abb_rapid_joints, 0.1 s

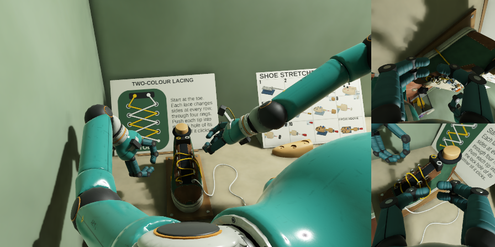R joints 104 68 -105 124 20 -42 173, 545 -108 160, 73 37 -57, 55 -82 17, 13, tips 0 -15 129, 12 14 130, -12 14 131. L joints 72 20 -15 53 65 -96 145, 603 55 101, -4 -55 -83, 49 -74 46, 12, tips 0 15 129, 12 -14 131, -12 -14 131. Torso joints 471. Base. Camera -125 320 613, 79 -42 -44, -49 -87 -5
T_ROB_R: MoveAbsJ [103.7,67.6,-105.0,124.0,20.4,-41.9,173.0], vmax, fine, tool0;
T_ROB_R: g_MoveTo 12.6;
T_ROB_R: Set_thumb [0.0,-15.5,129.2];
T_ROB_R: Set_index [11.5,14.3,130.3];
T_ROB_R: Set_middle [-11.5,14.0,130.6];
T_ROB_L: MoveAbsJ [72.1,20.2,-15.0,52.8,65.3,-96.3,145.5], vmax, fine, tool0;
T_ROB_L: g_MoveTo 12.4;
T_ROB_L: Set_thumb [0.0,15.3,129.4];
T_ROB_L: Set_index [11.5,-14.2,131.0];
T_ROB_L: Set_middle [-11.5,-14.2,130.7];
Set_torso [471.5];
Set_base [0.0,0.0,0.0];

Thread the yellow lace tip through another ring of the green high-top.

T_ROB_R: g_MoveTo 13.1;
T_ROB_R: Set_thumb [0.0,-15.3,129.1];
T_ROB_R: Set_index [11.5,13.9,130.9];
T_ROB_R: Set_middle [-11.5,13.8,130.8];
T_ROB_L: MoveAbsJ [71.7,18.4,-10.4,49.5,70.1,-94.2,142.0], vmax, fine, tool0;
T_ROB_L: g_MoveTo 12.6;
T_ROB_L: Set_thumb [0.0,15.9,129.7];
T_ROB_L: Set_index [11.5,-14.3,131.0];
T_ROB_L: Set_middle [-11.5,-14.3,130.6];
Set_base [0.1,-0.1,0.0];
